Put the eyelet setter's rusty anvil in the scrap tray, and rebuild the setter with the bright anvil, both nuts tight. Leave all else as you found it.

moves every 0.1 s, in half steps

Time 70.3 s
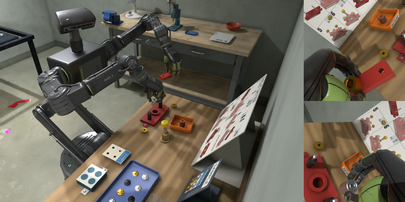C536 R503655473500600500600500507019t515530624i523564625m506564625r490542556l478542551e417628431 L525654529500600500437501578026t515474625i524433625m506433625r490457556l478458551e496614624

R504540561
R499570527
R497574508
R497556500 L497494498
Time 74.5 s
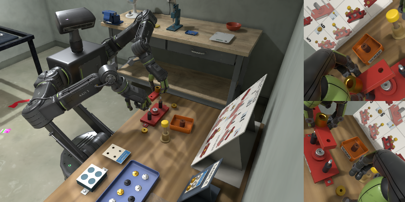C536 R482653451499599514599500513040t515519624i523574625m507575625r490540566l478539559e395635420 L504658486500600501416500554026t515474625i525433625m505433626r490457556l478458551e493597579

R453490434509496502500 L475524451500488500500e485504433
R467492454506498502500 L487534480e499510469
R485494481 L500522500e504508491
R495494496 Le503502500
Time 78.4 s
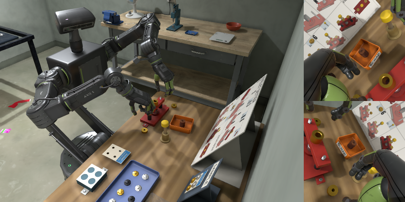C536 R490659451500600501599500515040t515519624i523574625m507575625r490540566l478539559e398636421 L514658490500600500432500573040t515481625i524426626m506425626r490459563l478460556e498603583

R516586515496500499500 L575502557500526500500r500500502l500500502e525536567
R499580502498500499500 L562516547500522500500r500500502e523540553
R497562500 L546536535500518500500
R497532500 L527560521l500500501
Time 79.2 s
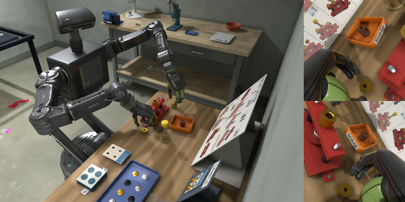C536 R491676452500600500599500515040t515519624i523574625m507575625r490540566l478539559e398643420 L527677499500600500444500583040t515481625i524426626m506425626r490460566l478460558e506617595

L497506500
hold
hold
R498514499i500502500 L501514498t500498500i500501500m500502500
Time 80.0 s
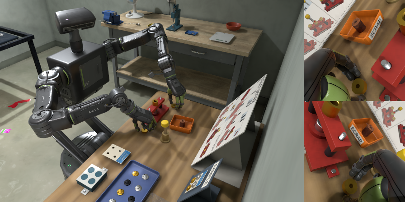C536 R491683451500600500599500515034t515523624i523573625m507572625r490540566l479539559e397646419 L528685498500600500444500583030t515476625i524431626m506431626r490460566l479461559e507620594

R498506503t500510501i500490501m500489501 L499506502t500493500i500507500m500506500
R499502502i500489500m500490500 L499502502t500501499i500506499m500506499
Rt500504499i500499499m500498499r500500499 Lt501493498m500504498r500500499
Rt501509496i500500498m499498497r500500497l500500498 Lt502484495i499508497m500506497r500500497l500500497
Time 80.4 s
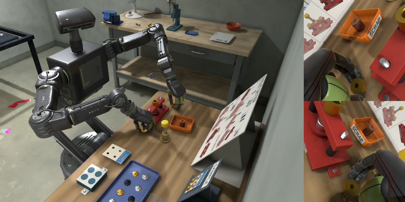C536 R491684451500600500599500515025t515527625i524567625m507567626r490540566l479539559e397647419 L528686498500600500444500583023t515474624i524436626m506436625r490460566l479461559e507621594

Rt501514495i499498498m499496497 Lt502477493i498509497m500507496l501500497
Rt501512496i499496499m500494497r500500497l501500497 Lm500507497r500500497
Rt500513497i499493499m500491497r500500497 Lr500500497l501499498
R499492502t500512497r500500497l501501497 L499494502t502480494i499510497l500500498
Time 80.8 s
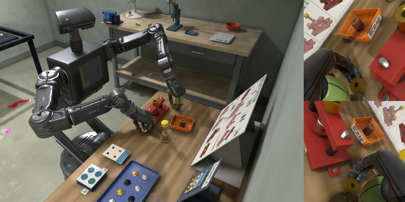C536 R491684451500600500599500515023t516530623i523567625m506568625r490540562l479539556e397647419 L528686498500600500444500583022t515472624i524435625m506436625r490460562l479461556e507621594

R499470502r500500497e502482501 L499470502r500500497l500500498
R499442502t500513496r500500497l500500498e502472501 L499442502m499508497l500500498
R499414502l500500498e511460506 L499412502r500499497l500499498
R499400504r500501497l500500498 L494398501
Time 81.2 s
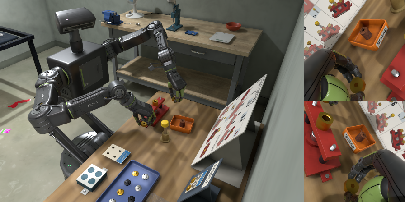C536 R491673451500600500599500515022t515529624i523566625m506567625r490540559l479540553e398641420 L528675498500600500444500583021t515472624i524435625m506436625r490460559l479460553e506617595

R501410508t501515496l500501498 L478404496500496500500e480456493
R503438512500496500500 L460428490500486500500t503480494i498510497r499499498l500499498e477450485
R505464514500482500500r499501499l500501499 L432462481500474500500e473448469
R505482514500470500500 L413488476500468500500
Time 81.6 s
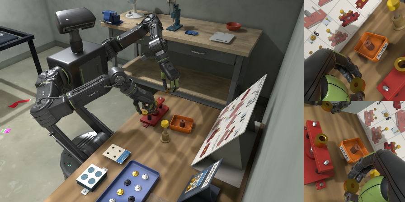C536 R492658453500600500597500524022t515530624i523566625m506567625r490541557l479541551e401635422 L517660495500600500433500574021t515472624i524435625m505436625r490458556l478459551e501607592

R504492518500464500500 L430512479501476498500r500498499
R504494521501462498500i499493498r500502499l500501500 L463526489501486498500
R506496525501462498500 L487520497
R508498526500462500500 L496506502499498502500
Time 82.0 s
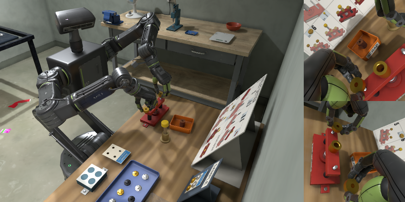C536 R493658458500600500586499550022t515529624i523566625m506567625r490543556l478542551e406637423 L510664493500600500426500568021t515472624i524435625m505436625r490457556l478459551e498603586

R508498526500462500500
R505498526500462500500t500510497i500496499m500493498
R505498526500460500500
R506496525500460500500
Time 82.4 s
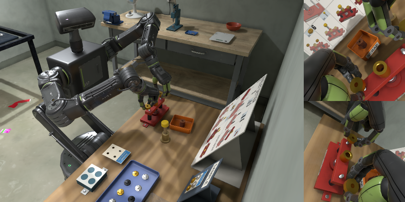C536 R495658463500600500568500574023t515529624i524566625m506567625r490543556l478542551e413639426 L509664493500600500426500567021t515472624i524435625m505436625r490457556l478459551e498603586

R506498525500462500500t500511497
R506500525500462500500e534498521
R506502525500462500500
R504504521500466500500
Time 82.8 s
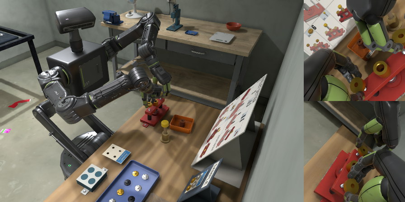C536 R496658467500600500547500588023t515529624i524566625m506567625r490543556l478542551e420639431 L509664493500600500426500567021t515472624i524435625m505436625r490457556l478459551e498603586

R503514515500478500500t501512497i499495499
R501520511500490500500t501513497i499494499m500492498
R498514506
R498504503
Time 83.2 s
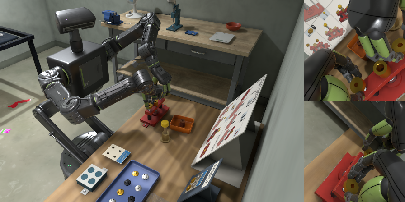C536 R497662470500600500537500593022t515529624i524566625m506567626r490543556l478542551e423641432 L509664493500600500426500567021t515472624i524435625m505436625r490457556l478459551e498603586

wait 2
R498500499 L498500503
R497502498 L498504503
R497506498 L498508503
R497510500 L499510502
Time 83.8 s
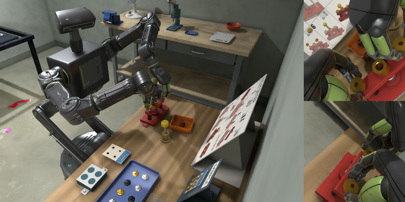C536 R497663469500600500537500593022t515529624i524566625m506567626r490543556l478542551e423642432 L509665493500600500426500567021t515472624i524435625m505436625r490457556l478459551e499603586

R499510502 L499510502
R497510500500506500500t501514496i499493498m500491497 L499510502500506500500
R497506500500536500500 L497506500500538500500
R497502500499570502500t502516495m500490496e450490470 L497502500500570500500i498511496m501508497e524542538
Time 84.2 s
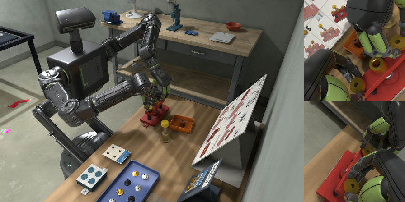C536 R497665470500600501547500588022t514529624i524566625m507567626r490543556l478542551e420643430 L509667493500600500435500576021t515472624i524435625m505436625r490457556l478459551e501606588

R498502499499586502500t502518495i498492498m499489496 L499502502502584501500
R498502499500588500500t502518494 L497502500502588501500e539586522
R498500499500572500500 L497502500500574500500e538594509
R498500499500540500500t502518494 L496502502499540502500
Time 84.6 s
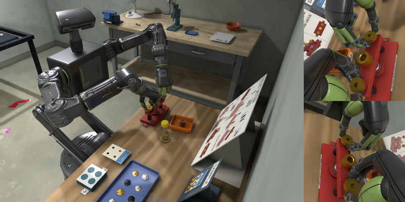C536 R497665470500600500589500546022t515530624i523566625m506567625r490543556l478542551e411639425 L510667493501600499489501599021t515472624i524435625m507435625r490457556l478459551e508622593

hold
L496502502502502501500
hold
hold
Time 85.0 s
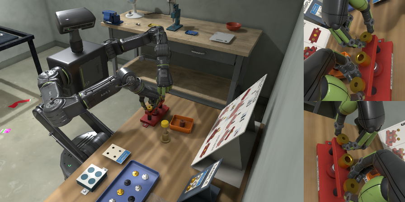C536 R497665470500600501591500541022t516530624i523566625m506566625r490543556l478542551e411638425 L510667493500600499494501600021t515472624i524435625m507435625r490457556l478459551e508624593

R492498461t501511497i499495499m500494498 L462496516t501488497i499507498m500505498
R490494434t500502500i500499500m500499500 L438486528t500498500i500501500m500501500
R495480461t498496500i499497499m500502500 L461474515t502505501i500498500m500504499
R498470526t499489502i499498499m500508501 L518466493t500512502i501492501m499503498
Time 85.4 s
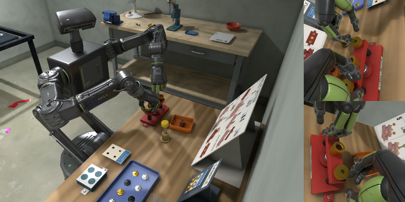C536 R496664462500600501591500541019t516533623i523568626m506565625r490543556l478542551e408639424 L503665496500600499494501600019t515468623i524436625m507432626r490457556l478459551e508622596

R487482573t500491501i500504500m500507501 L566482493t500509500i500493500m500497499
R468504591i501503500m500504500r500499501l500499501e503488502 L590508508t500505500i500496500m500496500r500502502l500501501e506516492
R463518552t500497500r500500503l500500503 L558522519t500503500r500501504l500501503e506518509
R471522505t499498500r500498505l501498505 L511522521i500499500r500503504l501502506
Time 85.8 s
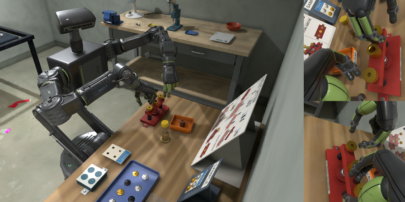C536 R491664476500600500591500541033t516524624i523571625m506572625r490543557l478541552e409636424 L517665496499600500494500600032t515477624i524430625m507429625r490458558l478460552e509625595

R495514464r500499503l500499503 L464512508r500501506
R521502440r500497504l501498503 L434500497r500500504l500500503
R530496425498502499500t500499500r500498504l501499503 L415496496r500500504l500500503
R520492425m497490498 L416492498i502512500
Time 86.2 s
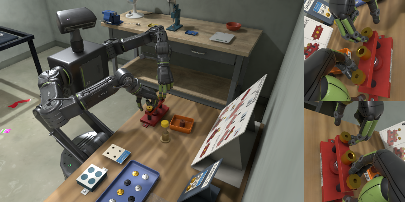C536 R494665469500600501591500542040t515523624i524575626m507580627r490540562l479539556e407639423 L511666497501600499493502600042t515478624i523417626m506425626r490459563l478461557e508624597

R510478470i498492499m499494499r500500502 L455480493i500512499m501509498
R507468530i499490499m500499500r500501501l500500501 L515468484i500502500m500511497e497488478
R491484574i500496499 L567484491m500503499r500500501e503504480
R470508585i500499500 L591508506i500498500m500500501e508522493
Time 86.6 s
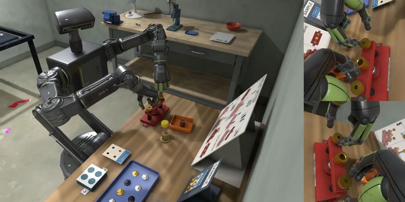C536 R495662469500600500591500541033t515522624i523570625m506571625r490540565l479539559e410637425 L509662494500600500494500600033t515478624i524430625m506430624r490460565l478461559e508622594

R464518550i500501500r500500501 L559522518m500499501
R471520505i500502500l500500501 L511524521m500499500
R495512464 L463512509
R519502442e492502497 L434500497
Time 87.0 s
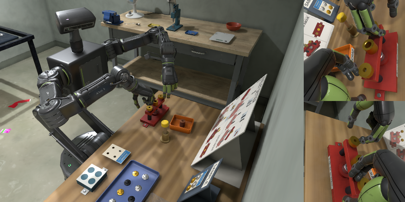C536 R490666474500600501591500542035t515522624i523571625m507573626r490540566l479539560e407638423 L515667498501600499493501600035t515478624i522427625m506429625r490460566l478461559e509625597

R528496423e498502499 L417494497
R521492423m497490498e498504499 L418492498i502513499
R513480470i498491499m499493498 L456480492i500513499m501510498
R507468530i499490499m500499499 L515470484i500503500m501512498
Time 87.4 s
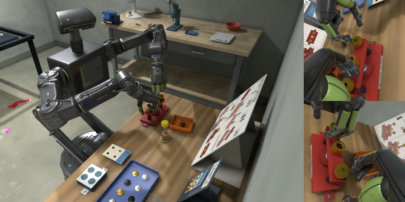C536 R495664462500600501591500541035t515522624i523573625m506571625r490540566l478539560e407638424 L503665496500600500494500600035t515478624i524430625m506427625r490460566l478461559e508622596

R490482576i500497500m501501500 L567484491i500499500m500503499
R470506585i500499500 L590508508m500499500
R464520550i500501500 L559520518e506518509
R472522504 L510522520
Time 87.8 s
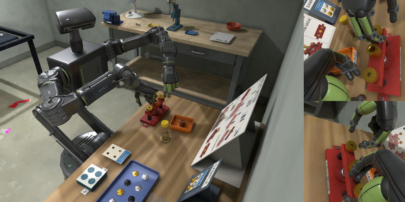C536 R491664476500600500591500541034t515522624i523570625m507571625r490540566l478539560e409637424 L517665496499600500494500600034t515478624i524429625m506429625r490460566l478461559e509625595

R495512464 L463512509
R519500439 L434500497
R528496423 L417496497
R520494425m497490498e500498500 L416492498i502512499
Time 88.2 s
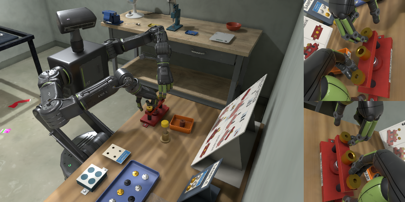C536 R495665467500600501591499542041t515522624i526579626m507577626r490540566l479539560e407639423 L509666497500600499493501600043t515478624i524419626m505420626r490460566l478461559e508624597

R510480470m498493499 L456480492i500512499m501510499
R506468532i499490499m499499500 L515468484i500503500m501512498
R491484574i500497500 L567484491i500499500m500503499e502502481
R470506585i500499500 L591510506m500499500e506520495
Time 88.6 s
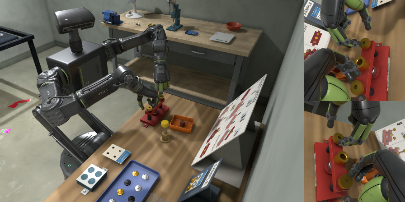C536 R495662469500600500591500541034t515522624i523570625m506571625r490540566l478539560e409636425 L509663494500600500494500600033t515478624i524430625m506430625r490460566l479461559e508622594

R464518550i500501500 L559520518e507524508
R472520504 L510522520
R495514464 L463512509
R521502440 L434500497
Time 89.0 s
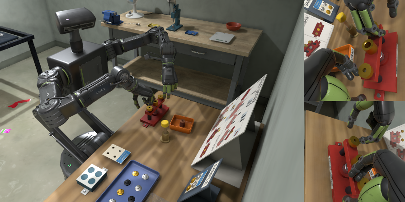C536 R490666474500600501591500542035t515522624i523571625m507573625r490540566l479539560e407638423 L515667498501600499493501600035t515478624i522427625m506428625r490460566l479461559e509626597

R530496422m499499500 L417494497
R520494425m498490498 L418492498i503512499
R510480470 L456480492i501513499m501510498
R510468523i499490499m500499500e525476514 L508468483i500503500m501512498e497486478
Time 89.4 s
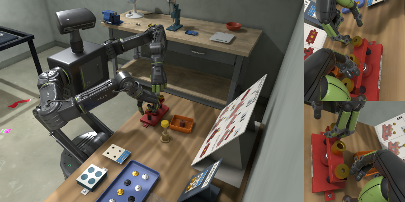C536 R495664462500600501591500541035t515522624i524573625m506571625r490540566l479539560e407639424 L503665496500600500494500600035t515478624i524429625m506426625r490460566l479461559e508622596

R512476534 L523476487i500499500m501503499
R508490516i500499500 L512492497m501500500
Ri500501500 L501498498
hold
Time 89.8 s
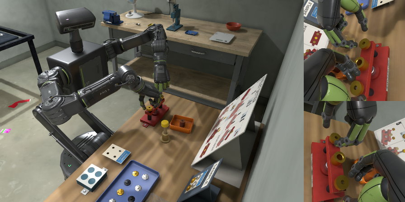C536 R497661466500600500591500541034t515522624i523570625m506571625r490540566l479539560e410636425 L506662494500600500494500600034t515478624i524429625m507429625r490460566l479461559e507621594

hold
Lm500499500
R487502523 L522502504
R467510563 L566510510
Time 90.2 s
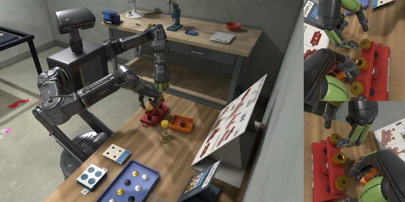C536 R496661468500600500591500541034t515522624i524571625m506571625r490540566l479539560e410636425 L507662494500600500494500600034t515478624i524429625m507428625r490460566l479461559e508622594

R459518564 L572518518
R464522528 L536524522
R483518482 L488518516
R509506452 L448506503
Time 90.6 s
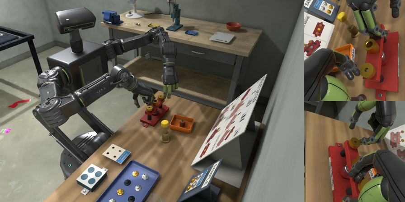C536 R490666474500600500591500541034t515522624i524571625m506571625r490540566l479539560e407638423 L516667498500600499494501600034t515478624i524428625m507428625r490460566l479461559e509626597

R525496434 L426496494e494480501
R528496418 L410496496i501506500e493474500
R515488444i499497500m498489498 L435488496i501514499
R510472500i498489499m499497499 L487472487m501513498
